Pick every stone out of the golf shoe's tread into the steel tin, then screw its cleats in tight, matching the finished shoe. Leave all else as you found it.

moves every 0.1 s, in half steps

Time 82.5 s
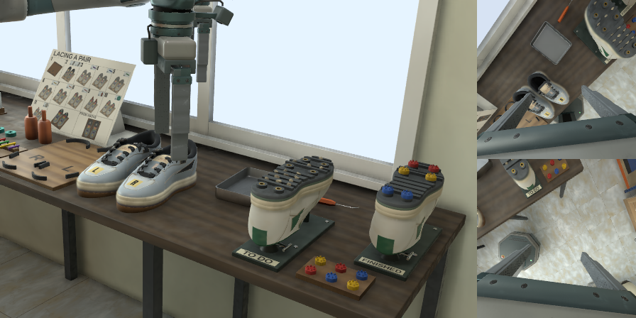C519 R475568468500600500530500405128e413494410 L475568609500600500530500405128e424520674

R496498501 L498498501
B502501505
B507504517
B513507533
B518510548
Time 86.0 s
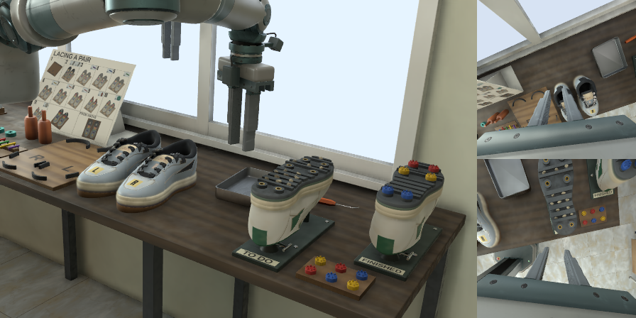C519 R506589529500600500554500416040e465506455 L452570676500600501570501428030e382518720

R537552534499570496500 L467512502500486500500
R537530544499564496500 L471510501498488500500
R534510545499556496500e552688541 L473508502498490500500
R530502546499552496500e550672557 L473506502500490500500
R537502558499560494500e556654583 L467506500500490500500
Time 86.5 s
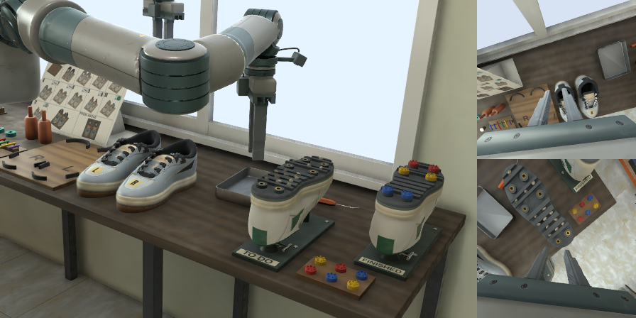C519 R515595539503600499508499400040e476538462 L446573676500600500576500435030e377519723

R551504578499576494500e565640612 L461510501500486500500
R561508597500592492500e571610630 L454514503500482500500
R569506607502602490500e570558628 L452516505500480500500
R571506608503604488500e565512614 L450516504498480500500
R571506606505606489500e561484607 L448516502498480500500
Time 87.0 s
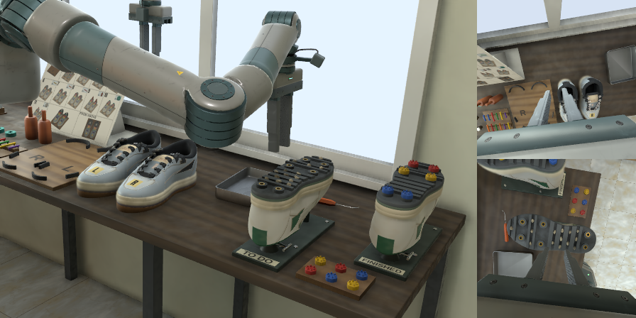C519 R530598561506600496438501421040e491558488 L437577677500600500584500446030e370521727

R572506604505606487500e556470602 L446516501500480502500
R574506604507606487500e551460603 L449516500500480502500
R576508605508608485500e545458603 L448516502500480502500
R574512604510610484500e535478609 L448516502500480500500
R573518600512612482500 L448516504500480500500
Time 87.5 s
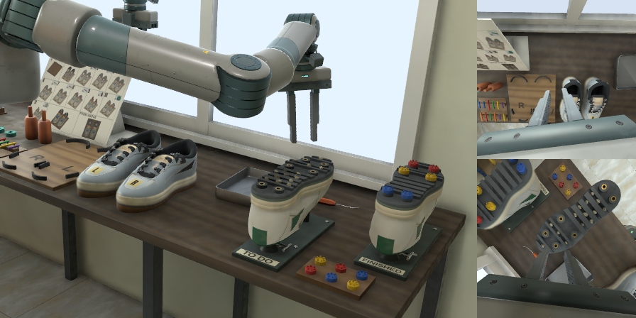C519 R547600585511599493401511495040e502551512 L425581677500600501592500461030e362523731

R568528595514614483500 L448516502500480500500
R561538587514614483500 L448516502498480500500
R557548580514614483500 L450516502498480500500
R551558570515614481500 L450516502500480502500
R545570560517614479500 L452514501500482502500e465504510
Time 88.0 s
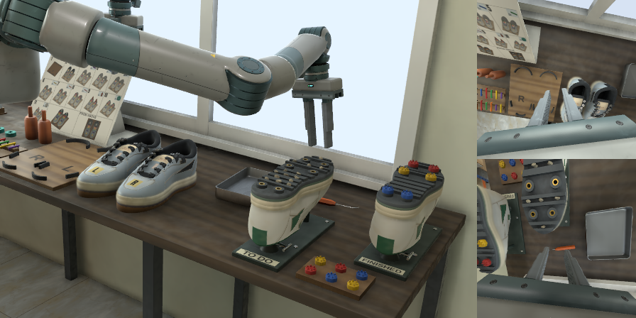C519 R560611604516598491437517576040e504557537 L414585678500600500597500476030e352525734

R537580550519614480500 L457514500500484502500
R531592540519614480500 L463510501500486500500
R525598531519612480500 L469508499500488500500
R518604519519606480500 L477506501500490500500
R512596509519590482500 L484504500
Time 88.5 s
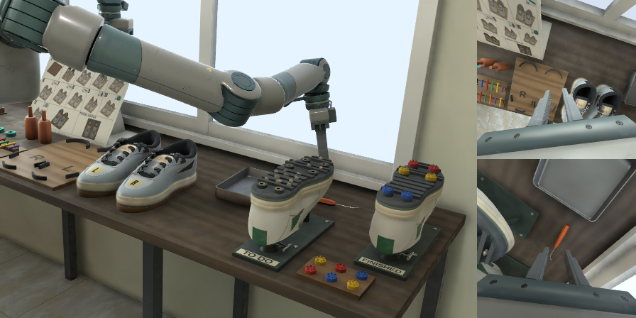C519 R566632612521597489520507598040e499568552 L407587678500600500599500486030e346526735

R506574501514566485500 L486504499500496500500
R503548497509540490500 L488502497500496500500
hold
R500506498503506497500
hold
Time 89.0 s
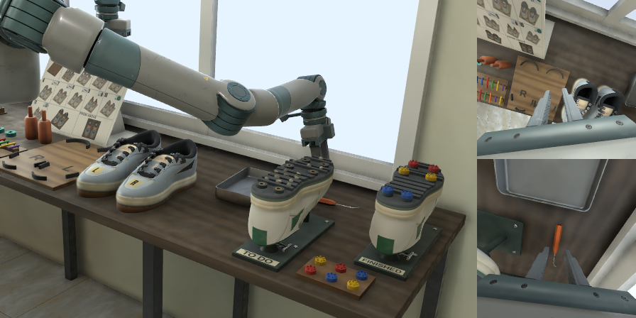C519 R567640612524597489543500590040e497573554 L406588678500600500599500488030e344526736

hold
R499498498500500500500
hold
L496498499
hold
L497498497
L497498497
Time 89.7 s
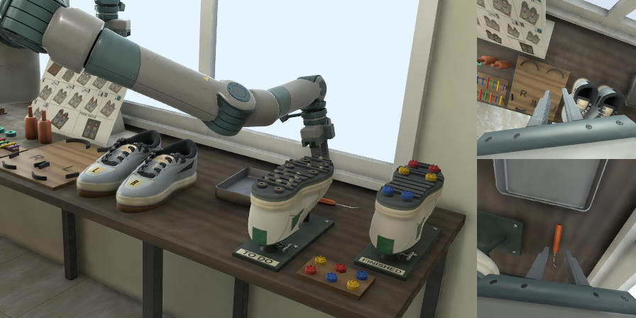C519 R567641612524597489543500590040e497574554 L406588678500600500599500488030e344526736

hold
hold
R497510497
R497524497
R497546497
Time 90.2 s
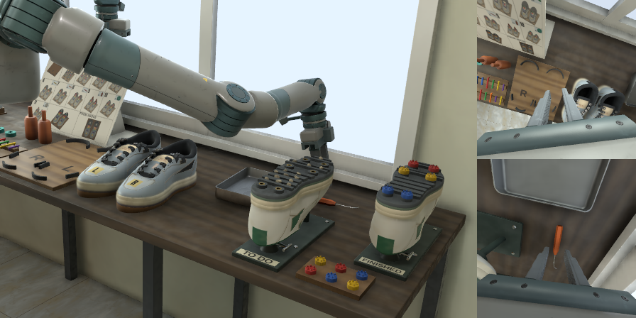C519 R567644612524597489543500590040e496574554 L406588678500600500599500488030e344526736

R497558497500498500500
R495552497
R497536497
R499518498
hold
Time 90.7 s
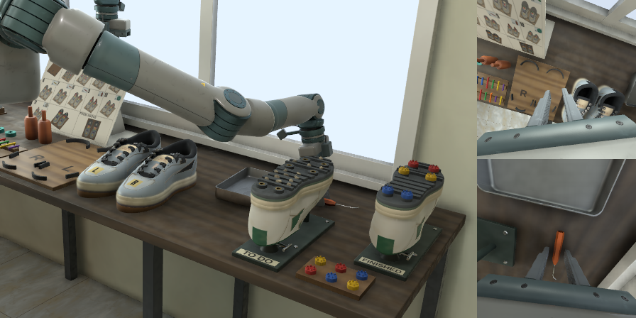C519 R567653612523597489543500590040e494578556 L406588678500600500599500488030e344526736

hold
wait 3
R496496499
R497494497
hold
hold
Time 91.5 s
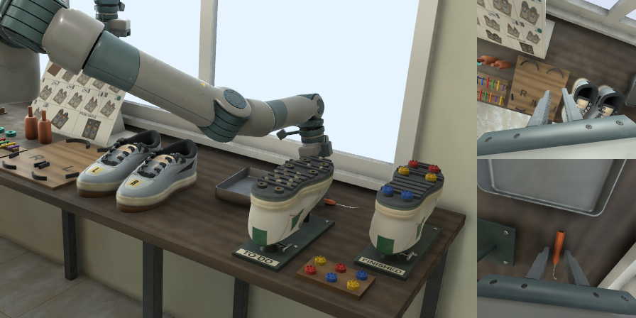C519 R567653612524597489543500590040e494578556 L406588678500600500599500488030e344526736

hold
R496498499500500500460
hold
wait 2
R498496500
R498486500
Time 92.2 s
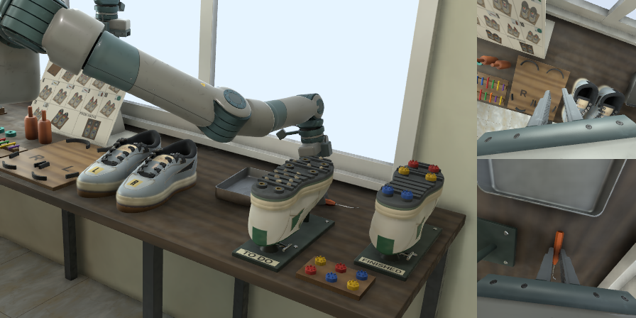C519 R567653612523597489543500590016e494578556 L406588678500600500599500488030e344526736

R498470500
R498442500501500502500
R498418500503500505500
R498396501504500509500
R496384501507500514500
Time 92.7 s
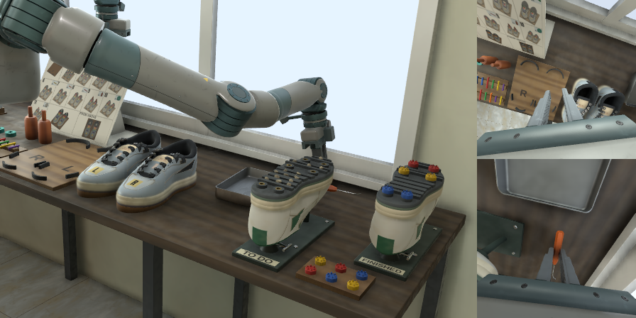C519 R567642612522597490542500591016e497573553 L406588678500600500599500488030e344526736

R493380502508500518500e519444515
R492380500508500518500
R492380500506500518500
R494380501506500516500
R493386502506500516500
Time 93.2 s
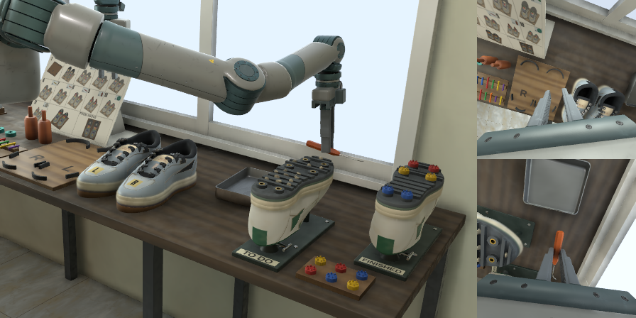C519 R566613613508600496542500591016e502560554 L406588678500600500599500488030e344526736

R494396501507500514500
R494420501505500512500
R494446499504500507500
R496472499501500504500
hold
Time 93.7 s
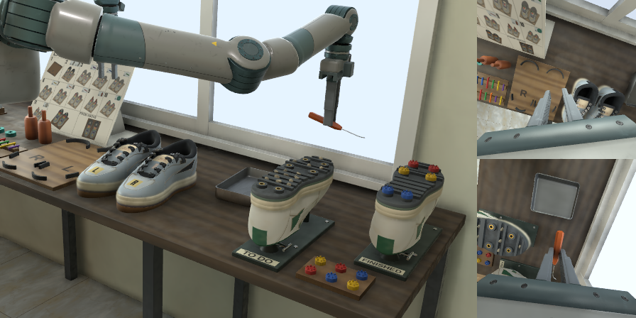C519 R565596613500600500542500591016e504549557 L406588678500600500599500488030e344526736

hold
hold
R496496499
B500495497
B500486491
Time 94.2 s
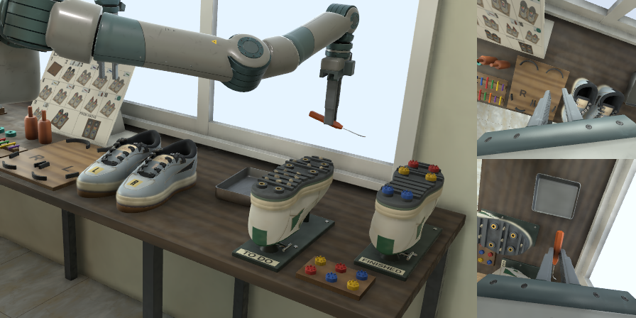C519 R566596611500600499543501590016e504549556 L407588677500600500599500487030e345526735

R499500494502500500500 B501476484
B501467478
B500458472
L501496494 B500450467
B500444463
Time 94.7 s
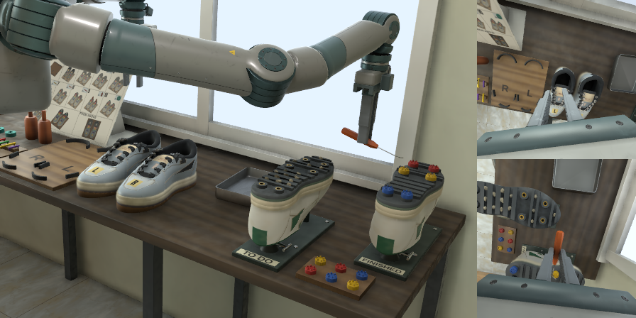C519 R583596570500600500552500585016e514549526 L431588653500600500597500477030e373526719

B500439460
B500436457
R499498498 B499434455
B499433454
B499433455
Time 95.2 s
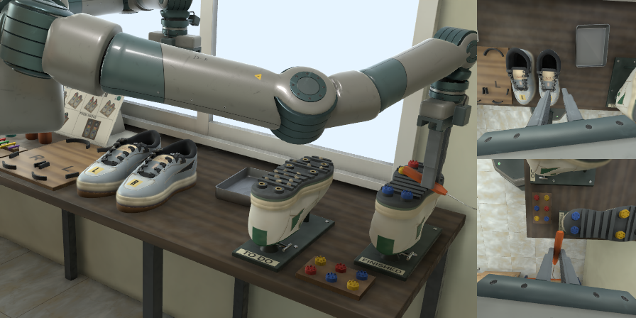C519 R600596502500600500566500575016e525549471 L465587608500600500592500461030e417526685

B500436457
B500440460
B500445463
B500451467
B500458472
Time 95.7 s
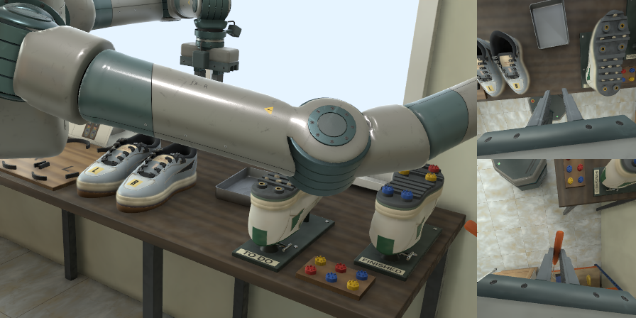C519 R606596442500600501576500565016e527549420 L487587566500600500586500448030e452526648

B500467477
B501476484
L497500505 B501486491
hold
hold
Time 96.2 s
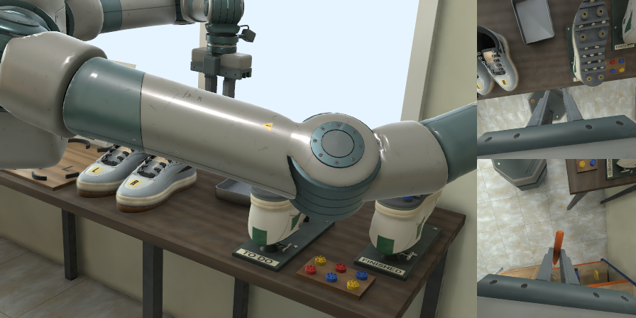C519 R606596424500600501578500562016e526549402 L493588554500600500583500445030e463526634

hold
hold
hold
hold
hold
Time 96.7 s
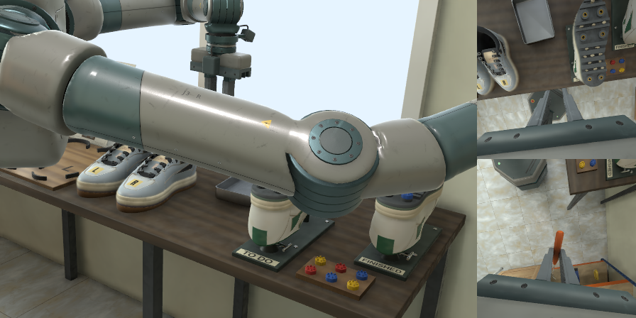C519 R606596425500600500578500562016e526549402 L492587554500600500583500445030e463526633

hold
R494496517502488499500 L498502508
R489496536507474496500 L498506516
R486496569514450493500 L501514529
R479494594519430488500 L502520542500498500500
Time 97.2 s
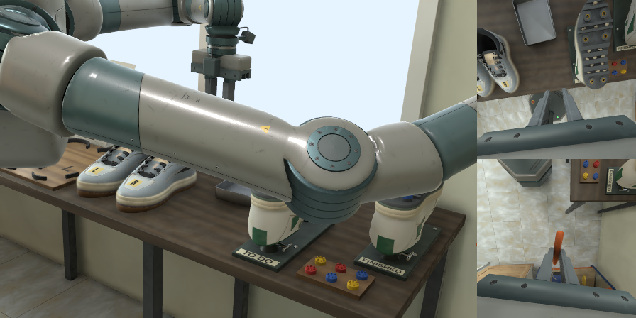C519 R605596433502600506564494577016e526551402 L493589558500600500583500445030e461527635

R476494618523414483500 L506528559
R475492630524406477500 L508534570
R474492636525402473500 L506538578500498500500
R473492638524402469500 L507538580
R473492638522404462500e495538521 L507538580500498498500
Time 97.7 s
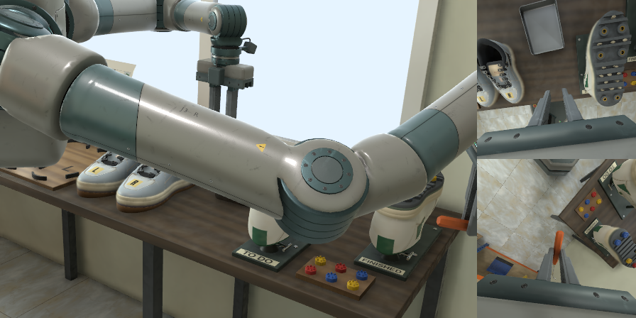C519 R600595462510596527492473596016e524558402 L495598574499600500584500446030e448533643

R473492638520404458500e495540528 L509538580500498498500
R473492638518406453500 L509540580
R474490636516408450500 L507540580502496500500
R474490636515412446500 L508540578
R474488634514414442500 L508538578e459504515
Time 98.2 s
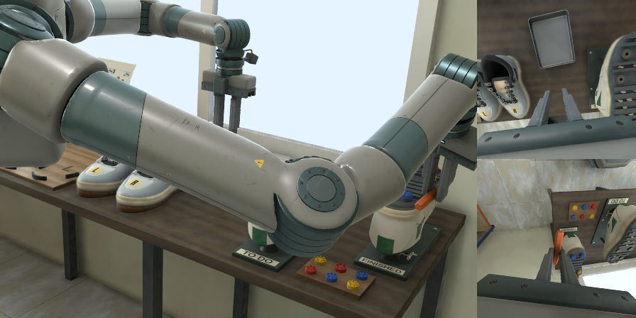C519 R594593494517586549422482560016e523566408 L497607592499600500585501448030e435536649

R472490633513416437500 L510538579500498498500
R472488633512418433500 L509538580
R474488632509422428500 L508540578500496498500
R474488632508426424500 L508542576
R474488632507428421500e493532554 L508542576
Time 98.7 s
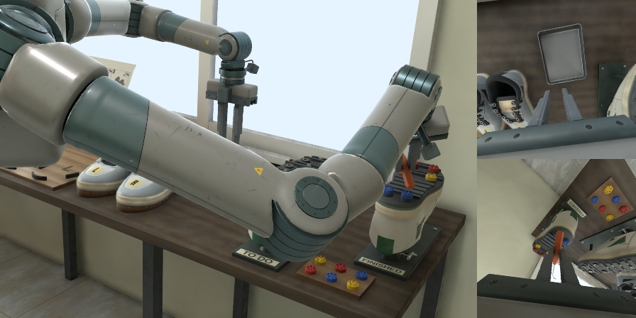C519 R589591525524570567405530502016e522572416 L499617611500600499586500449030e426538651

R472488631505432419500 L509544574502498499500
R472488631504436415500 L509546574
R473490629506438409500 L507548572500496500500
R473494627503442404500 L506552569
R474498625502446400500 L506554561
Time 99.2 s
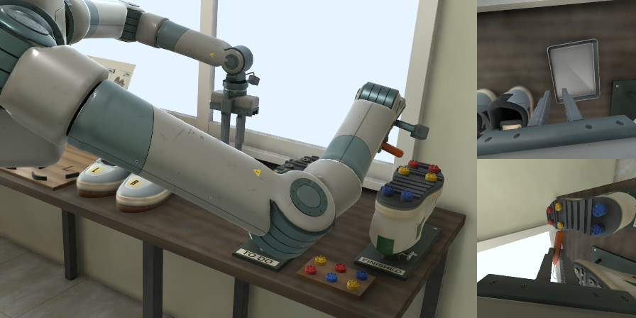C519 R583590555528550582456583465016e520578429 L502629628499600499587500451030e422541652

R476506616502452400500 L506552551502498499500
R479514598500458405500 L504548536
R485520564500472424500 L504536519
R492520535501482447500 L500524508
R495514511501492471500 L500510500
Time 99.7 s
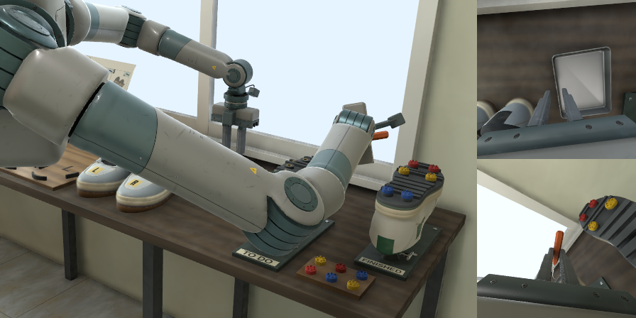C519 R580593573531532590520590461016e518582438 L503638634500600500588500452030e423545651

hold
hold
R499498498
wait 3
R497496495 L499496496
hold
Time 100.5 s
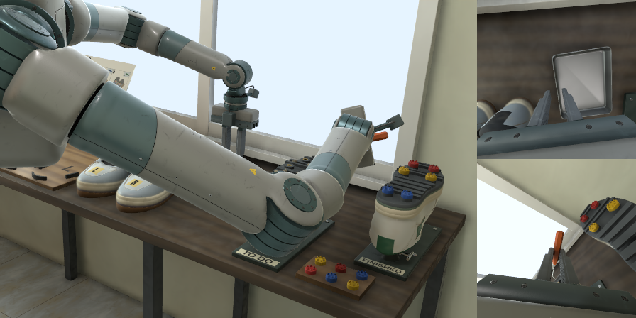C519 R580594573531531590522590462016e518582438 L503638634500600500588500452030e423545651

R497496495
hold
L499496498
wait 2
L499510498
L500526498
L501546496
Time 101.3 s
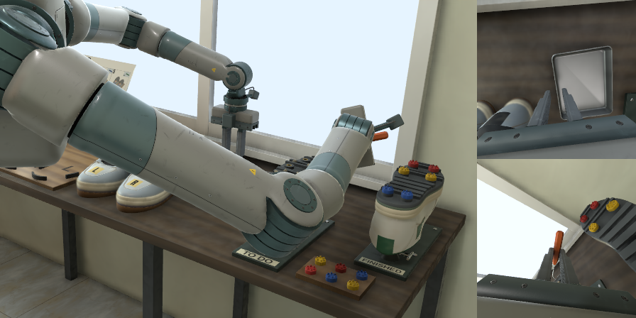C519 R580594573531531590522590462016e518582438 L503640634500600500588500452030e423546651

L503558497e521520491
L501556496
L499542498500498498500
L499522498
hold
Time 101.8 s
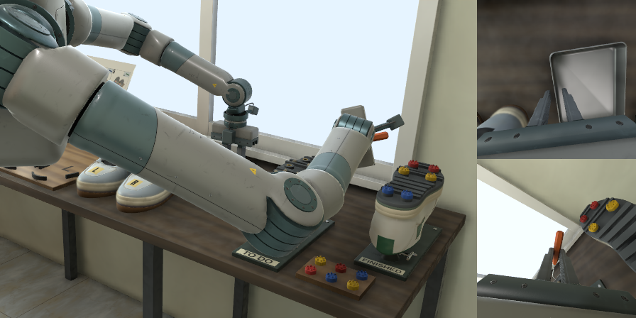C519 R580594573531531590522590462016e518582438 L503651634500600500588500452030e426550650

L499500498
hold
hold
L499498498500500500470
hold
hold
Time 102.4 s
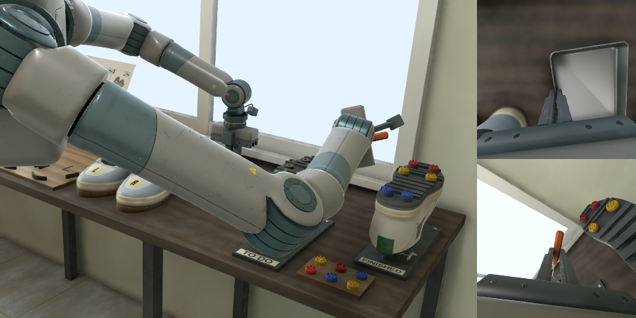C519 R580594573531531590522590462016e518582438 L503652634500600500588500453002e426550650

hold
R499500498 L499488498
R499504498 L499474498500502500500
R499508496500498500500 L500448498500508500500
R499514496 L503418497500516500500
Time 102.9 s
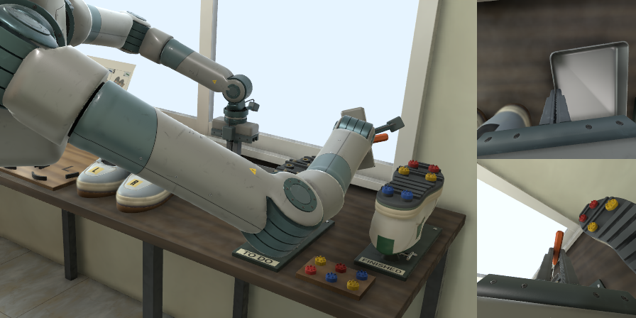C519 R580595573531531590522590462016e518582438 L503647634500600500586500450002e426548650

R499516496 L510396492500528498500
R497514495 L522388487500542498500
R497510497 L543400475500556500500
R497508497 L566420465500570500500
R499508498 L577448455500568500500e584488475
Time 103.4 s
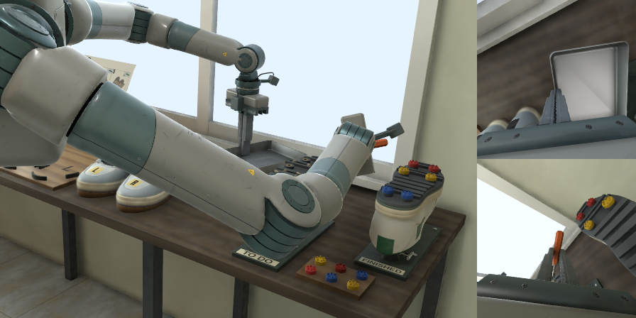C519 R580599573530531590522590462016e517583438 L512625629500600500559500419002e429542650

R499506498 L572474447500554500500e581494472
R497504497 L554488447500534500500
R495502497 L534494453500518498500
R495502497 L516496467
hold
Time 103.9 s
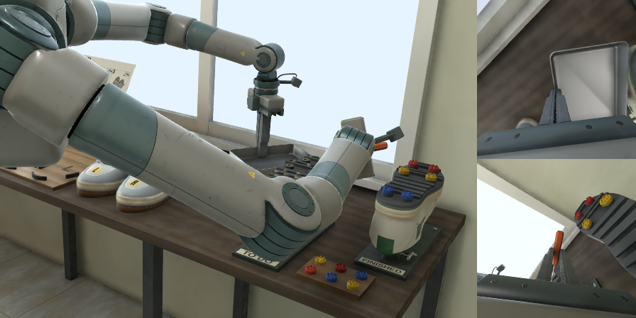C519 R580600573530531590522590462016e517584438 L522624620500600500541501409002e442541645

hold
hold
R491496504
R486494509
R481492512
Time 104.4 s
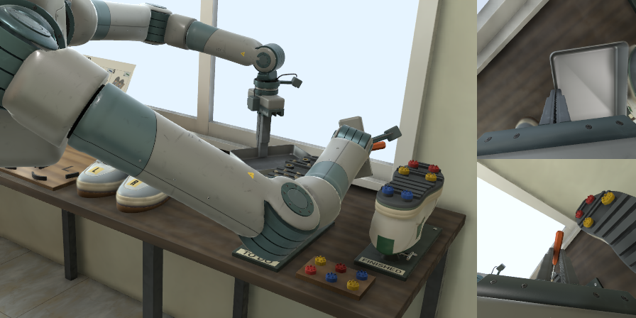C519 R579600574530531590522590462016e517584438 L522624620500600500541500409002e442541645

R477492511
R470494515500500500500
R462500520
R455498526
R450498529
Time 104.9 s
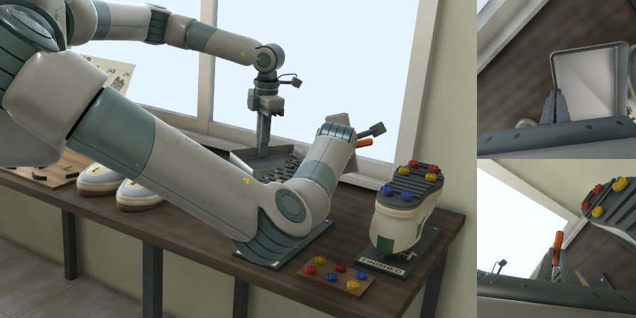C519 R571600579530531590522589461016e514588441 L522624620500600500541500409002e442541645

R462496522
hold
hold
hold
R496482491 L486496488498494500500
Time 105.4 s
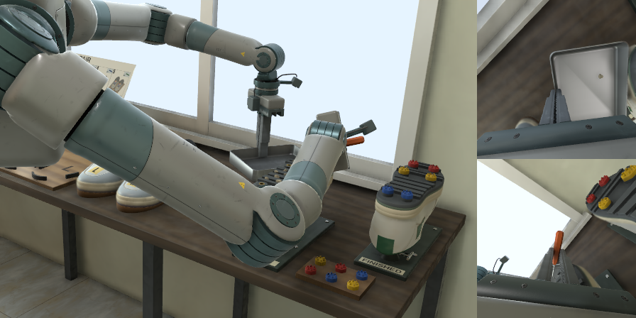C519 R568600581530531590522589461016e513590443 L522624620500600500541500409002e442541645

R494470484 L470496480498486500500
R488468466 L443496462498472500500
R482476448e496512458 L425494443500460500500
R479488435e493518445 L415494426498454501500
R479494433 L421494419498454501500
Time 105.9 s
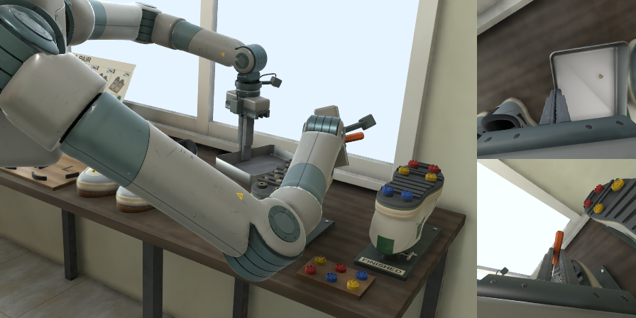C519 R565595571531531590522589461016e512592435 L508623609501600500564500423002e435541648

R484500447 L441496430498464501500
R487502462 L461498449498474501500
R491512479 L480498473
R494520490
R497522497
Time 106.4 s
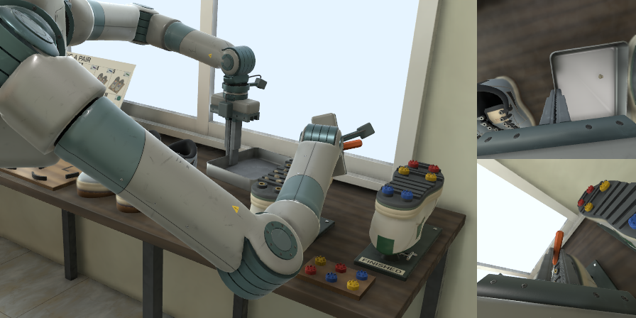C519 R563598565530531590522589461016e511594428 L502623601500600499575500434002e433542649

R497516497
R492506500
R486500505
R481496510
R479496511
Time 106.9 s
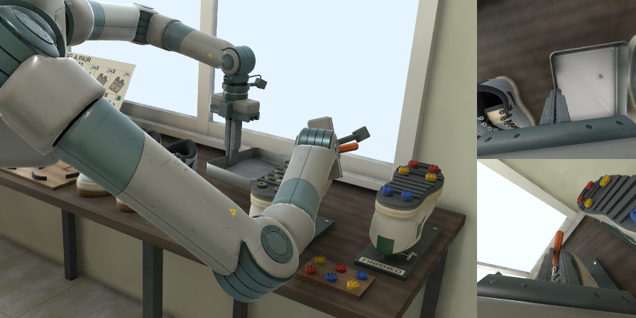C519 R561600566531531590523589461016e509596428 L502623601500600499575500433002e433542649

R474498512
R470498515
R465498518
R465496518
R482484506
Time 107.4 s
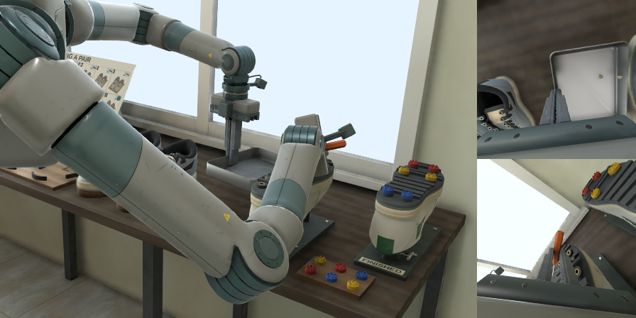C519 R554600571530531590522589461016e506600432 L502623601500600499575500433002e433542649

R508472492
R537470474
R554478462
R565488454
R565494454
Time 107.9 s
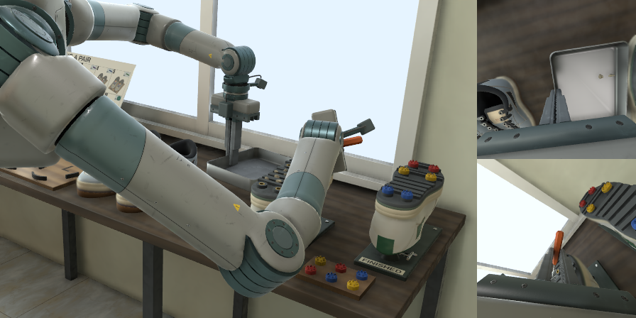C519 R565595564530531590522589461016e511594428 L502623601500600499575500433002e433542649

R553498461
R538502472
R519512482
R506522491
R499522498
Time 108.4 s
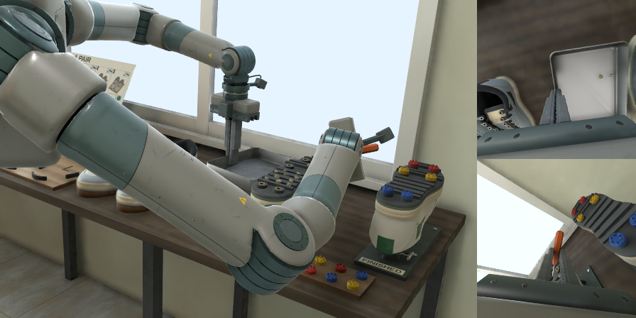C519 R571598560530531590522589461016e514589423 L502623601500600499575500433002e433542649

R496516499
R497508497
hold
hold
hold
R491498502
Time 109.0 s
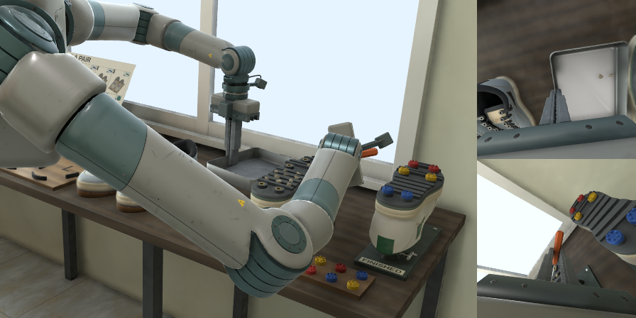C519 R571600560530531590522589461016e513590423 L502623601500600499575500433002e433542649

R486498507
R481494512
R481492510
R484492506
hold
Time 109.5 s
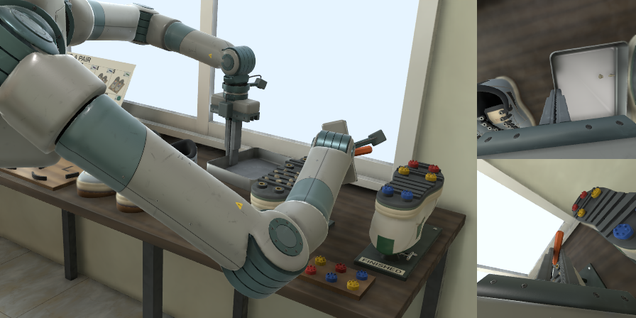C519 R568600562531531590523589461016e512592425 L502623601500600499575500433002e433542649

hold
hold
hold
R484498506
R470500515
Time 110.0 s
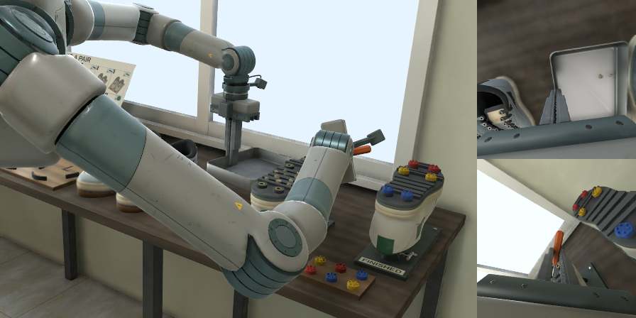C519 R568600562531531590522589461016e512592425 L502623601500600499575500433002e433542649

R453500526
R445498532
R440496537
R445494532
R474484512
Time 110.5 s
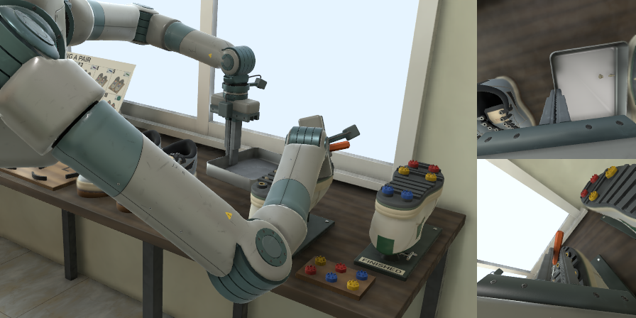C519 R556600570531531590522589461016e507599432 L502623601500600499575500433002e433542649

R511472488
R552470463
R577478446
R591488438
R589494437e532448460
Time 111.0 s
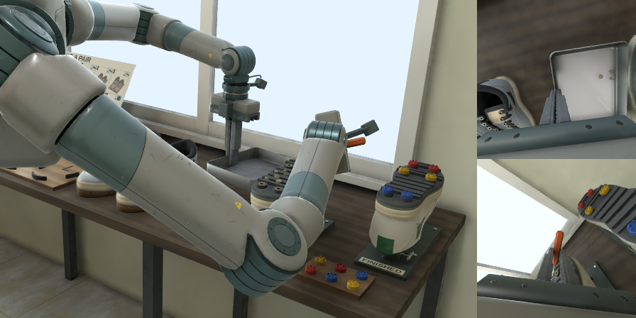C519 R565596564530531590522589461016e513591426 L502623601500600499575500433002e433542649

R574496448e523460473
R553500461e514472483
R528510478e506488493
R509520488
R499520496
